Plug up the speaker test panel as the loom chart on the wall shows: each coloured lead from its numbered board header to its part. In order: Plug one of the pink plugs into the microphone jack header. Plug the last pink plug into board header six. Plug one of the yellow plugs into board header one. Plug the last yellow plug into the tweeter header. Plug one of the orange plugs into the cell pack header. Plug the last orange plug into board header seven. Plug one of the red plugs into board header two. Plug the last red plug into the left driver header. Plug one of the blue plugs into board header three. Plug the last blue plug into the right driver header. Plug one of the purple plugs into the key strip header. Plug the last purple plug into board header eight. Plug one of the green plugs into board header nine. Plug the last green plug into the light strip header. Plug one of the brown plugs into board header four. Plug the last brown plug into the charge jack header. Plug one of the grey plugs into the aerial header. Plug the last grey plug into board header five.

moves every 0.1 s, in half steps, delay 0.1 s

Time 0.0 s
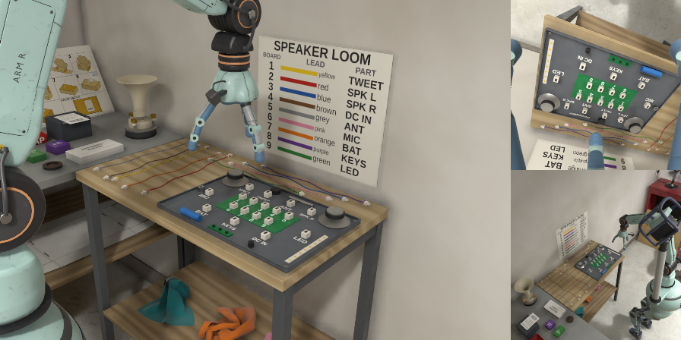C522 R488580485500600500440500580142t500418647i571541647m429541647e429486430

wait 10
R500492500
R501476502e500478500
R503460503502500499500e501456502
R505454503e503444503
R504464502e504448505
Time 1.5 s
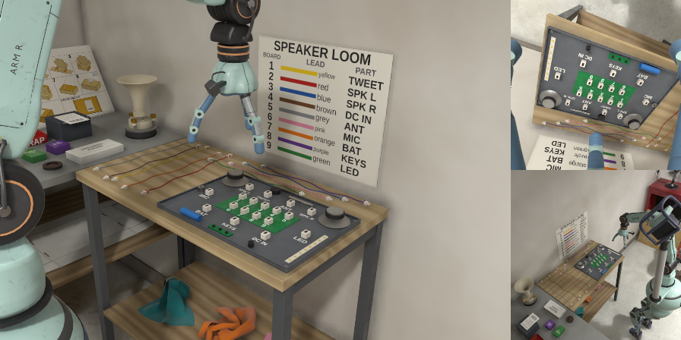C522 R488573485500600501440500580142t500418647i571541647m429541647e429478430

R499478498498500501500e504462505
R495496497
R495504497
hold
hold
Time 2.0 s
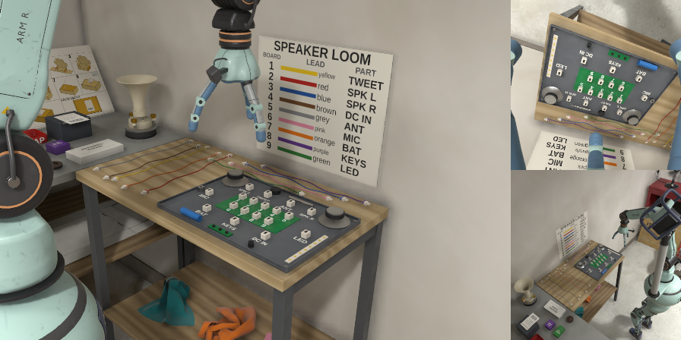C522 R488570485500600500440500580142t500418647i571541647m429541647e429474430

hold
R501508486500504500500t500507500i494497500m506497500
R498518467500512500500t500512500i490494500m510494500
R495526446500522500500t500511500i490494500m510494500
R497532429500532500500t500509499i491495499m509495499
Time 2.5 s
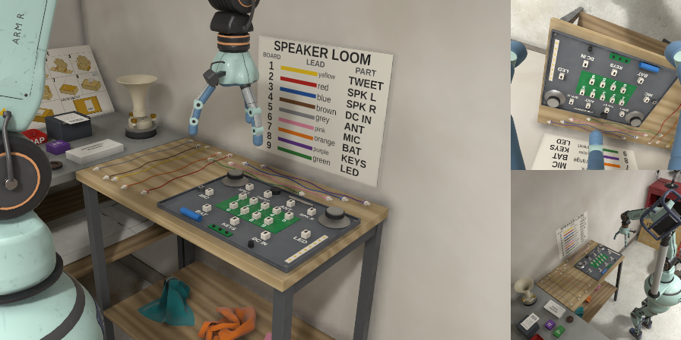C522 R487572480500600500445500584129t500427647i563536647m437536647e427473428

R494538417500542500500t500506500i491495500m509495500
R495542412500546500500t500505500i490495500m510495500
R494540417497540500500t500505500i490494500m510494500
R495534430497534500500t500507500i490494500m510494500
R496524450500522500500t500508500i490494500m510494500
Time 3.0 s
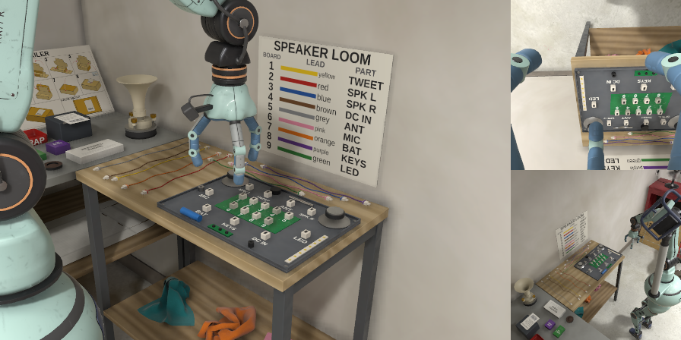C522 R486583458500600500480500598101t500438647i549528647m451528647e424471422

R498516467500510500500t500508500i490494499m510494499
R498508483t500508500i490494495m510494495
Rt500508500i490494490m510494490
Rt500509500i489494487m511494487
Rt500511495i490494491m510494491
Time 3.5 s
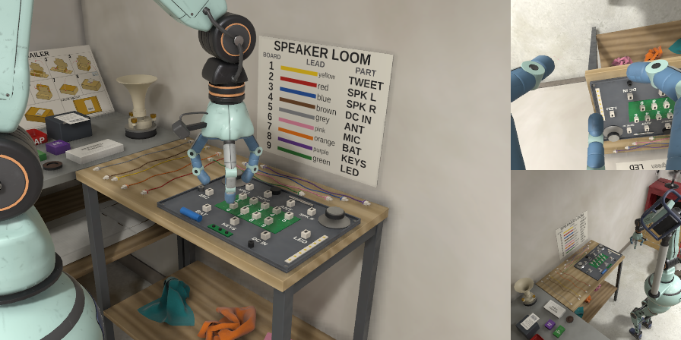C522 R485586451499600500487500599067t500450647i532519640m468519640e423471421

Rt500512491i490494495m510494495
Rt500512489i491495499m509495499 B501501501
Rt500513490i495497499m505497499 B503505502
Ri496498500m504498500 B506510504
Rt500507498 B510515506
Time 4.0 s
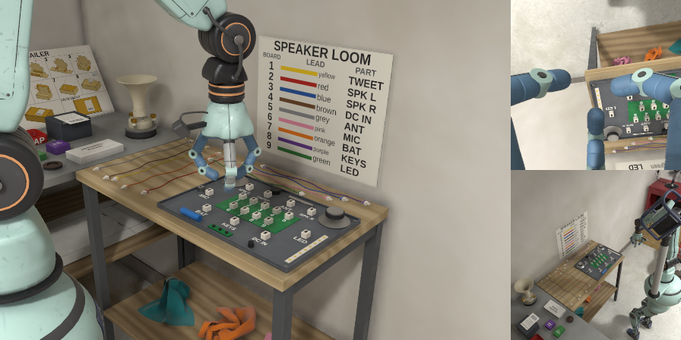C522 R485586453499600500486500599035t500470634i520511633m480511633e423471424

Rt500505500i498499500m502499500 B513520508
Rt500505500 B515524510
B517527512
Rt500504498i497498498m503498498 B519530513
Rt500500499i499499500m501499500 B521533514
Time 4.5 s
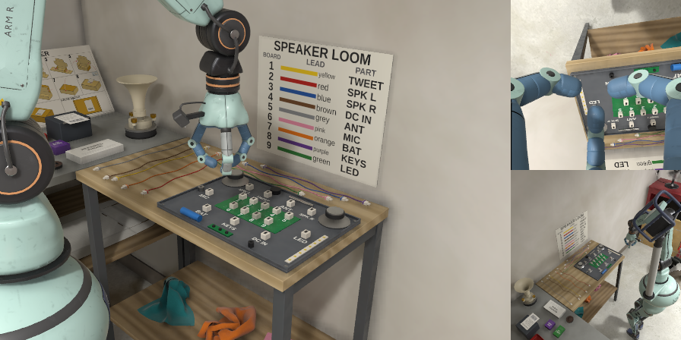C522 R482586471500600500483500599027t500477633i518510633m482510633e421471441

Rt500502499i496498498m504498498 B522535514
Rt500501501i501501501m499501501 B523536515
R500500500500502500500t500501501 B524537516
B523536515
B522535515
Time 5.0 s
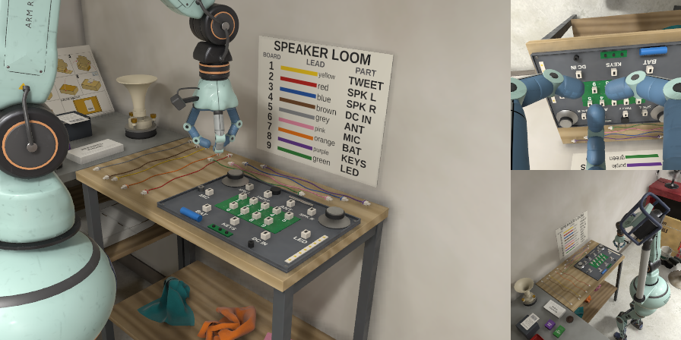C522 R477586499500600500478500598024t500479632i517510632m483510632e418471465

Ri501500500 B522535515
B520532513
B518529512
B516525511
B514522509
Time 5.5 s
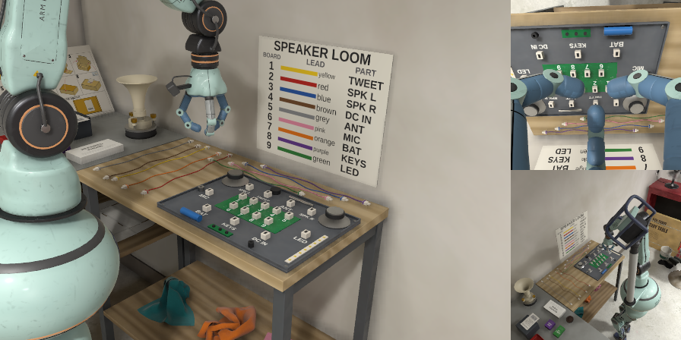C522 R470586523500600500473500596025t500479633i518510633m483510633e413471485

B512518507
B509513506
B506508504
hold
hold
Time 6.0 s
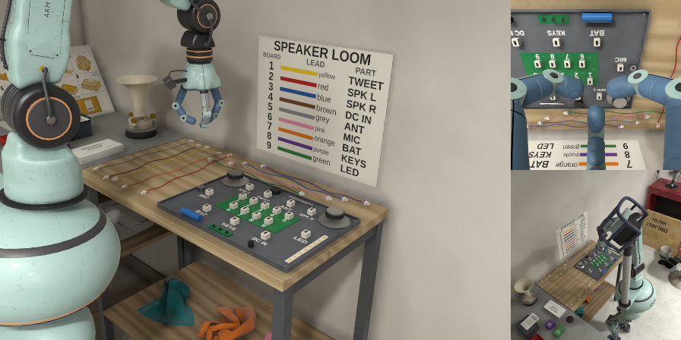C522 R467586533500600500471500596025t500479633i518510633m483510633e411471493

hold
hold
hold
R504508520
R507520542500498500500
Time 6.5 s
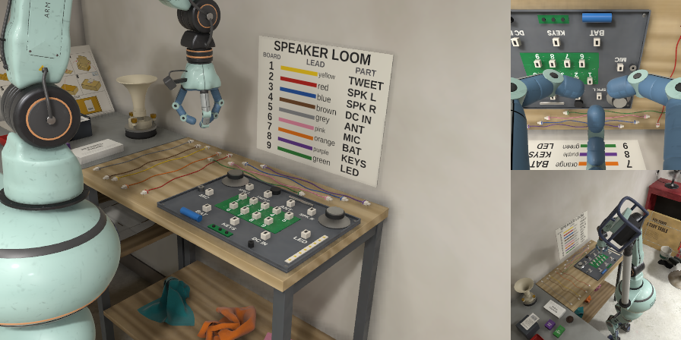C522 R467586533500600500471500596025t500479633i518510633m483510633e412471493

R512532566500490500500
R518538585502480499500
R519542598502460499500
R518544601504442499500
R518546603504434499500
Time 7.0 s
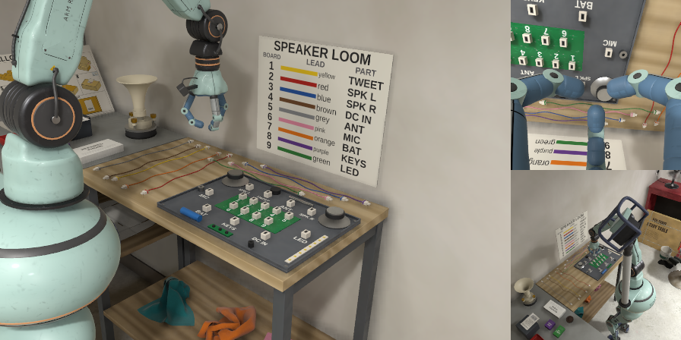C522 R471595555500600500450500586025t500479633i518510633m483510633e426479510

R520546602506434498500
R520546602506434498500
R521546601504434499500
R520544599506434500500
R520546599506434500500
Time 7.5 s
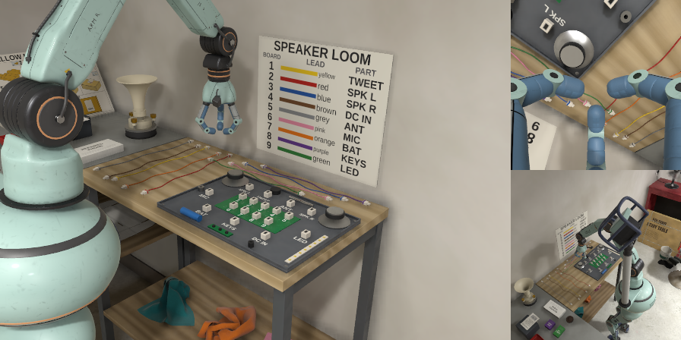C522 R477608583499600503409498541025t500479633i518510633m483510633e437493529

R520552599506432500500
R519556595506434500500
R518568588506438500500
R517580581506444500500
R513584563504464499500
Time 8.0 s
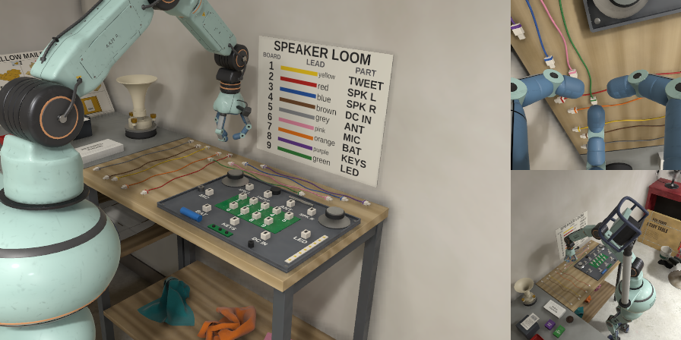C522 R481624608495600504402496482025t500479633i518510633m483510633e445517547

R510582545503486500500
R506564529503496500500
R505542515
R502522506
hold
